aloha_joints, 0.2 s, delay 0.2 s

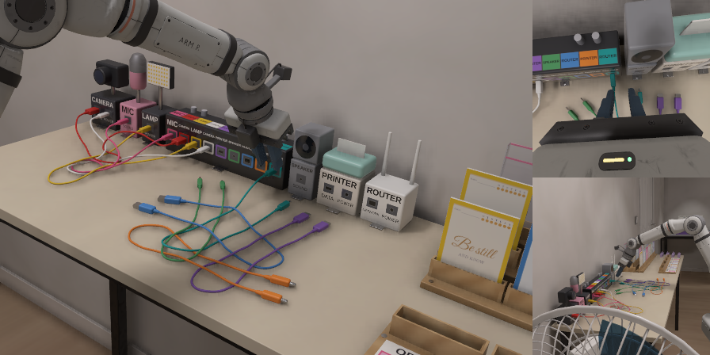R joints 31 23 90 9 39 -18, 629 -317 82, 45 -15 -88, -32 -95 0, 25. Torso joints 271. Camera -368 -555 508, 89 21 -41, 27 -96 8
[0.542, 0.408, 1.577, 0.157, 0.678, -0.313, 0.23, 0.271]

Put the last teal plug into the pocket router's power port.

[0.604, 0.361, 1.694, 0.106, 0.599, -0.201, 0.23, 0.271]
